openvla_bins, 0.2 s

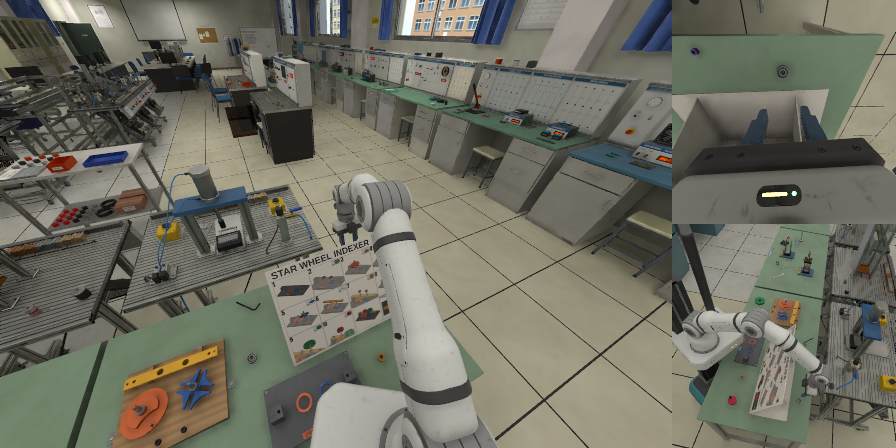R 55 84 923, 12 87 48, 88 -32 36, 46. Base. Camera 835, 0 -76 -65

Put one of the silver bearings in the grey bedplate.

127 159 152 119 129 125 108 128 128 128
